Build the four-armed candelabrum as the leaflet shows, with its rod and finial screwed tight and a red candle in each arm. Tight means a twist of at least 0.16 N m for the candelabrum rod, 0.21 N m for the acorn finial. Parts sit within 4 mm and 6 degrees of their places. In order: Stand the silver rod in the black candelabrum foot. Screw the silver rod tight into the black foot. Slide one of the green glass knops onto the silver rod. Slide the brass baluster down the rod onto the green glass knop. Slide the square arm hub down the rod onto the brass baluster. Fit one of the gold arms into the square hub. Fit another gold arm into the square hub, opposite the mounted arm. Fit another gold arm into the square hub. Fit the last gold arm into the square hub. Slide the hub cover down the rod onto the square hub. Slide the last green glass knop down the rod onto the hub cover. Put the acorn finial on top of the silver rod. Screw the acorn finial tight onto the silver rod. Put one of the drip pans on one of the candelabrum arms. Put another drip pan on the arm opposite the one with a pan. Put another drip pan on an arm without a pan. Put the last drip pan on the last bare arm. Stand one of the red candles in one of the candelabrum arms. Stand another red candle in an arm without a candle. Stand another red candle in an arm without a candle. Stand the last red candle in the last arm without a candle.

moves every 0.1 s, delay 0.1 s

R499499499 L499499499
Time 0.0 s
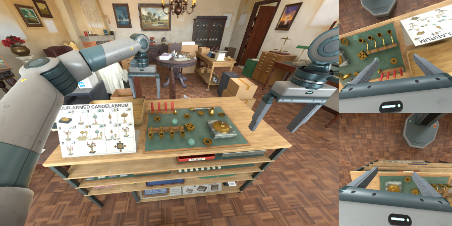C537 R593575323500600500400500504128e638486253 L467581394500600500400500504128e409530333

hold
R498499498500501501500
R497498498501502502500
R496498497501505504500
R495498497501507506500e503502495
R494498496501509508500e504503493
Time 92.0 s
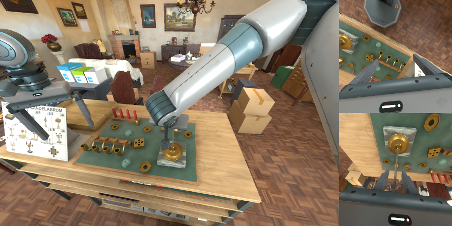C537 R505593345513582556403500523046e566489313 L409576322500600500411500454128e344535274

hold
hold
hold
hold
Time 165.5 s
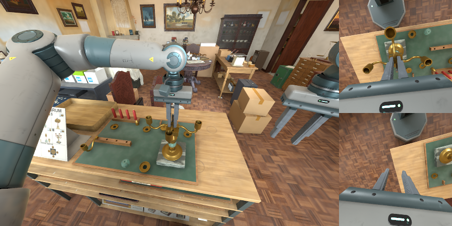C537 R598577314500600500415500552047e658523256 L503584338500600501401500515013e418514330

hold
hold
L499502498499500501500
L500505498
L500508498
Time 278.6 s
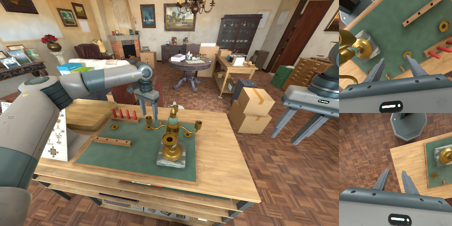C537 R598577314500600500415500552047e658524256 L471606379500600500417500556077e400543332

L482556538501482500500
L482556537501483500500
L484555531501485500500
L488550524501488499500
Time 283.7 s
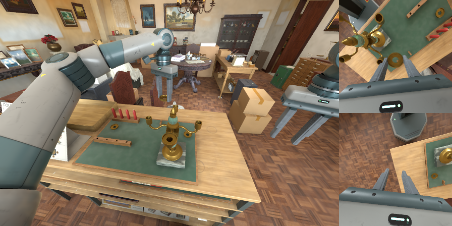C537 R598577314500600500415500552047e658524256 L496576379500600498426501567054e424527336

L537506476500507500500e527500503
L522512485e514505502
L508511493e505507502
L502507497500501499500
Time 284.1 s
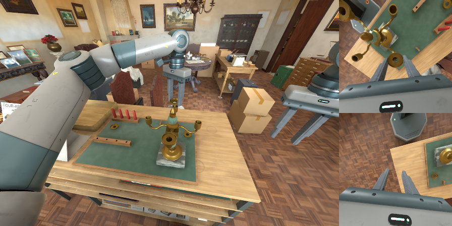C537 R597577314500600500415500552047e658523256 L507578372499600498431501572054e432526337

hold
hold
hold
L499501498499500500500
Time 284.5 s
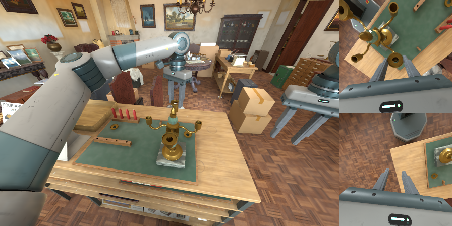C537 R598576314500600500415500552047e658523256 L508579372500600498431502573054e432527337

L498503498
L497505498
L497506498
L498507498
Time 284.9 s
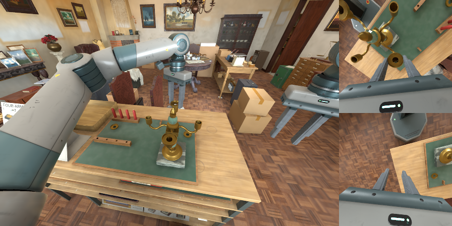C537 R597576314500600500415500552047e658523256 L508580371500600497431502573054e432528337

L499506498
L499504499
hold
L499501499
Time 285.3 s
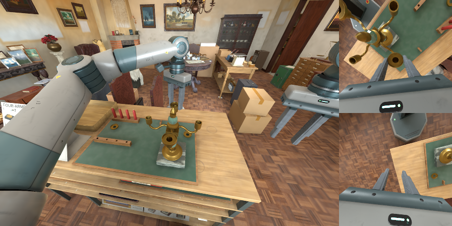C537 R598576314500600500415500552047e658523256 L508582371500600497431502573054e432529337

hold
hold
L499500498500500500514
L499500498500500500512
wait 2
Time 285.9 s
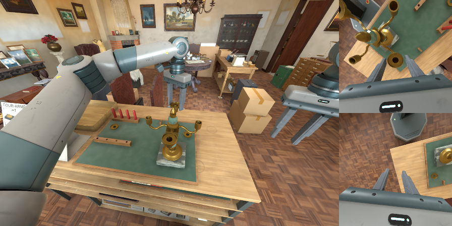C537 R598577314500600500415500552047e658523256 L508583371500600497431502573067e432530337

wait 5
L498498499
hold
hold
R485511512499502501531 L499490498
R472523526498504502500 L497481497500499500500
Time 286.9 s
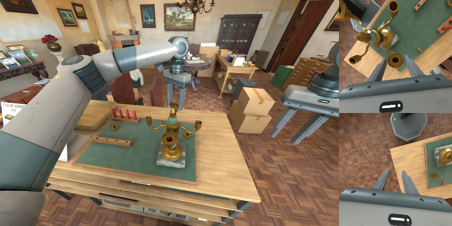C537 R598576314500600500415500552047e658523256 L508582371500600497431502573066e432529337

R460532537497505502500e476484550 L485477492500494500500
R456535541497505503500e472486555 L469480486500487500500
R455536542497504503500e469490557 L453487478500480500500
R455536541497504503500e468496557 L443493472501475500500
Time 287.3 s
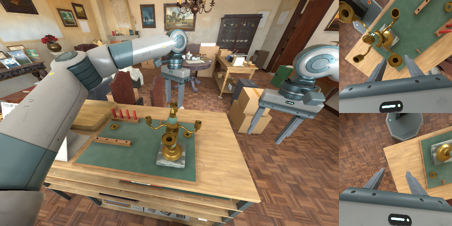C537 R587585324498600496417500556078e651519269 L504577369500600497427502569066e428526336

R456536541497504503500e466501556 L438498468500473500500
R456536541497505504500e464506555 L437500467500472500500
R456536542497505504500 L437501467499472500500
R456536542498505504500 L437500468499472501500e438499473
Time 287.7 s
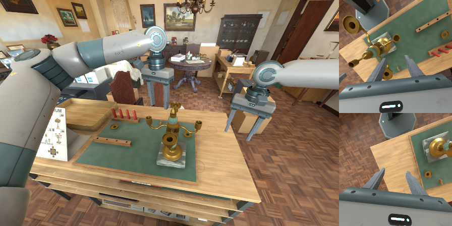C537 R574597337495600492420501560078e641518288 L486575360501600498411501545066e407525331

R456536542498505503500 L436500467499472501500e439499469
R456536542498505503500 L436500467499472501500e440500466
R455536542498505503500 L436501467499472501500e441503463
R456536542497505504500 L436501467499471501500
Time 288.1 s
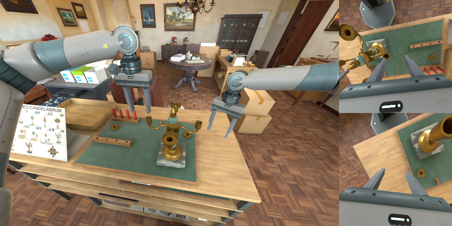C537 R561608350491599489423500564078e628522304 L468575351501600499402501518066e386524320

R456536542497505504500 L436501468500471501500
R457536542497505504500 L437500468500472500500
R456536542498505503500 L438501467500472500500
R457536540498504503500 L438501467499472500500e453512449
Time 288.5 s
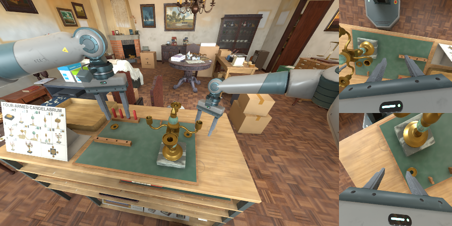C537 R546622365486598484427501569078e613532318 L444576340501600500402501482066e367526306

R463537534499504503500e452534527 L438500467499472501500e456511447
R472536526499503503500 L438500468499472501500
R484526516 L438500468500472501500
L442500469500474501500
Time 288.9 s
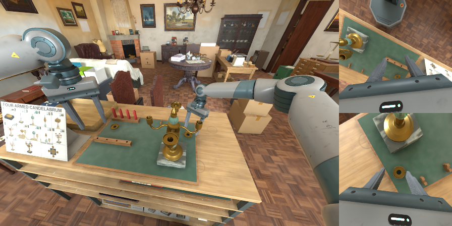C537 R533634377482597482430501572078e598542328 L424576330501600500413501451066e352530288

R499504502 L459500477500481501500
hold
hold
hold
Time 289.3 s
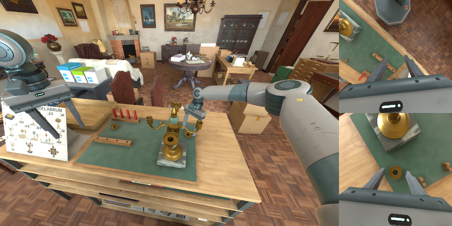C537 R531638380481597482431500572078e596546329 L409577322501600501426501433066e343536274

R501500500 L501499500
hold
hold
hold
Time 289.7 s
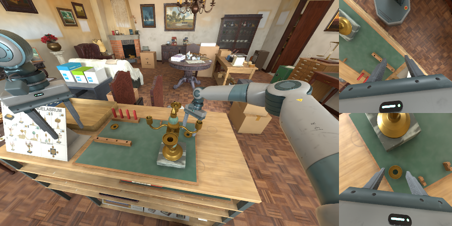C537 R531638380481597482431500572078e596546329 L407577322500600500427500432066e343536273

R501498499 L503498498
hold
hold
hold
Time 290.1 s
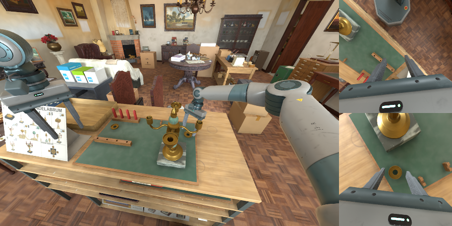C537 R531638380481597482431500572078e596546329 L408577322500600500427500432066e343536274

hold
R501510499 L501499499
R501520499
R501525499
R501520499
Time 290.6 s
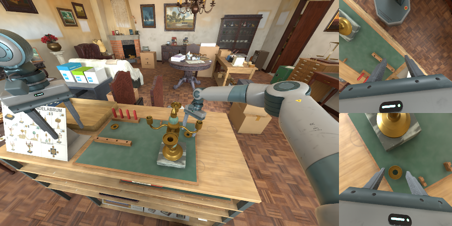C537 R531640380481597482431500572078e596547330 L408577322500600500427500432066e343536274

R501512499
hold
hold
R501499499500500500472
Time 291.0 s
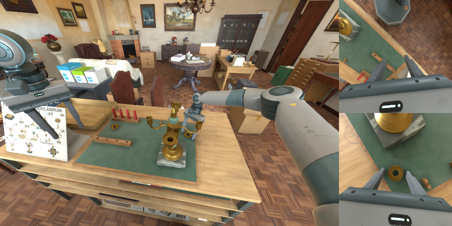C537 R531646380481597482431500572078e595551330 L408577322500600500427500432066e343536274

hold
hold
hold
hold
R501499499500500500492
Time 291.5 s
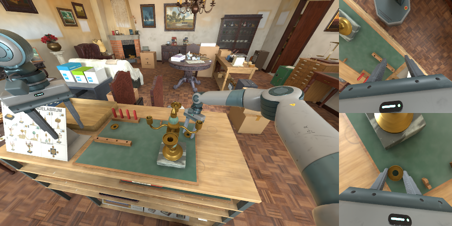C537 R531646380481597482431500572055e595551330 L408577322500600500427500432066e343536274

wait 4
R501500499
hold
hold
R501485497
R501469495501498500500e504480497
R501450490501495500500e506467495
R501441484500492500500
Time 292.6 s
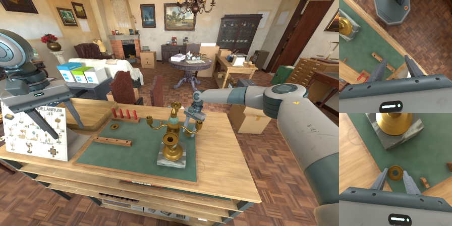C537 R531643380482597482431500572055e596549329 L408577322500600500427500432066e343536273

R501436480500490500500
R501435479499489501500
R501435479499489501500e507466490
R501435479499489501500e505466490
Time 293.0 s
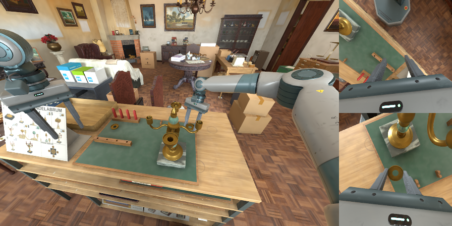C537 R531620374483597481423499564055e600536326 L408577322500600500427500432066e343536274

R501435479500489501500e503464489
R501435479500489501500
R502435479500489500500
R501435477499488500500
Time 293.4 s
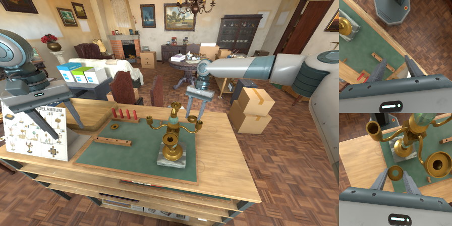C537 R532599367485597479415498553055e602524322 L408577322500600500427500432066e343536274

R501439473499488500500
R501446468499488501500e504473486
R502459462500489501500
R502471456500489501500
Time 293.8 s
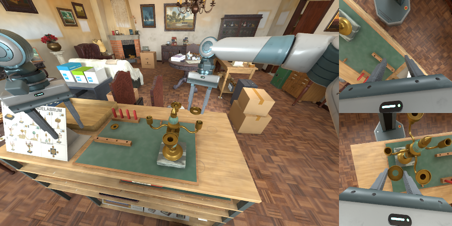C537 R532579358488597477409498541055e603514318 L408577322500600500427500432066e343536274

R503485450500490500500
R502495449499491500500
R502506461499493500500
R501513476
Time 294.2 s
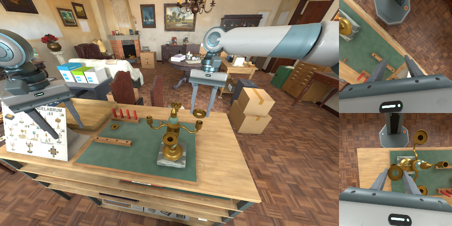C537 R532575343490597477405498531055e609509312 L408577322500600500427500432066e343536274

R501512489499498501500e503504501
Re501502501
hold
hold
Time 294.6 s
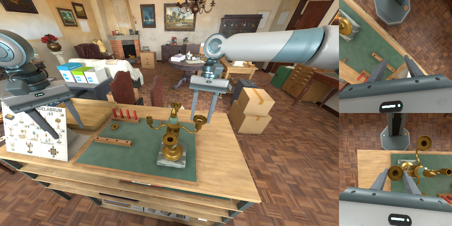C537 R532578339490596475404498528055e611510311 L408577322500600500427500432066e343536274

hold
hold
R501502500
R502506500
R502509500
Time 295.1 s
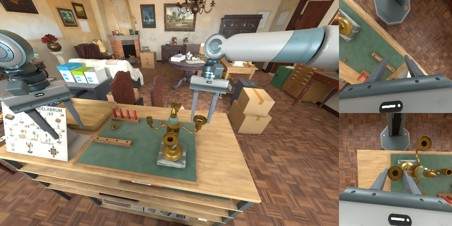C537 R532578339490596475404498528055e611510311 L408577322500600500427500432066e343536274

R502509499
R501506499
hold
hold
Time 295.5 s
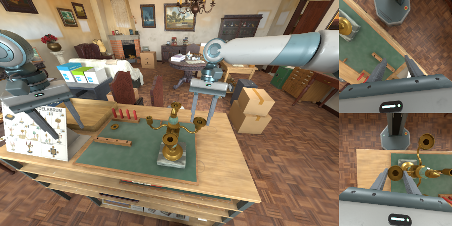C537 R532581339490596475404498528055e612512312 L408577322500600500427500432066e343536274

R501501499501500500514
R501501499501500500512
R501500499
R501499499500500500500
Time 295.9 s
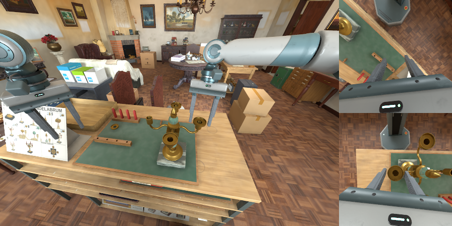C537 R532582339490597476404497528067e612512312 L408577322500600500427500432066e343536274

hold
hold
R501491499 L499512516500493500511
R503483498 L497525534500486500500
R512477494501500500500 L495537549500480500500
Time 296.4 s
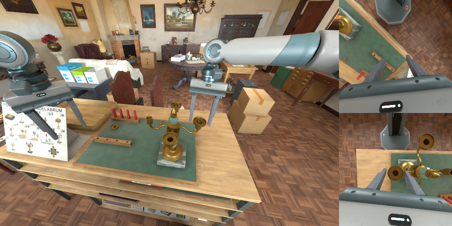C537 R532581340490596476404497528067e612512312 L408579325500600500430500429077e343536274

R525479490503500499500 L495540554500479500500e510507524
R541486483504500498500 L495541554501478500500
R553493478506500498500e542498466 L495540553501478501500
R559499475506500498500e547503461 L495540553501478501500
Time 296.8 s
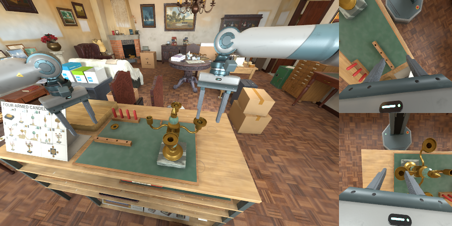C537 R541574336491597479404498528067e617509306 L406592342501600499448500414077e346539281

R561501475506500497500e548506459 L494540554501479501500
R561502475506500497500e546511458 L494541555502479500500
R560502476506500497500e545514456 L494541556502479500500
R560502475506500497500e543517454 L494541555502478500500
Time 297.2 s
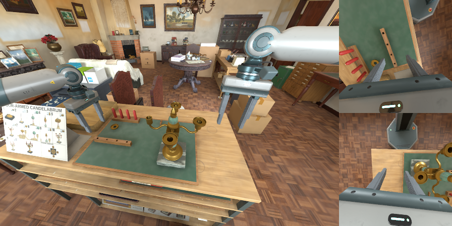C537 R560575328494599486404498528067e633510293 L404605360501600499471499404077e351542291

R561502475506500497500e541520452 L494540555501478501500
R561502475506500496500e539522451 L494540555501478501500
R561502475506500497500e537526449 L494540555501478501500
R560502475506500497500 L494540555502478501500
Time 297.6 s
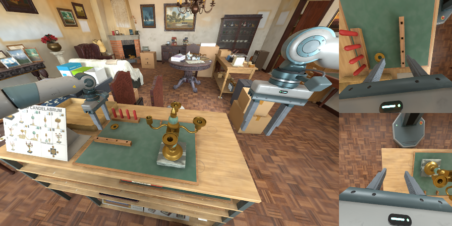C537 R580576321497600494404499528067e648517276 L402619378501600499495499400077e359546303

R557502476505500497500 L494541553502479501500
R541501483504500497500 L495541546502482500500
R522500490 L496539535502486500500
L497528521
